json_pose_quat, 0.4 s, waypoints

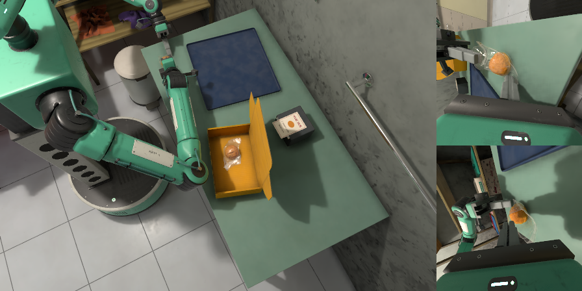R 437 96 61, 5 89 -46, -3 -46 -89, 2. L 472 171 16, -4 -77 -64, 5 63 -77, 0. Base. Camera 305 -747 1187, 15 33 -93, 91 -41 0
{"right": {"position": [0.437, 0.096, 0.061], "rotation": [0.519, -0.854, 0.026, -0.015], "gripper": 0.002}, "left": {"position": [0.472, 0.171, 0.016], "rotation": [0.007, -0.028, -0.904, 0.427], "gripper": 0.000}, "base": [0.000, 0.000, 0.000]}

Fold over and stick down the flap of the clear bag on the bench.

{"right": {"position": [0.438, 0.090, 0.067], "gripper": 0.003}, "left": {"position": [0.472, 0.171, 0.012], "rotation": [0.008, -0.028, -0.905, 0.425]}}
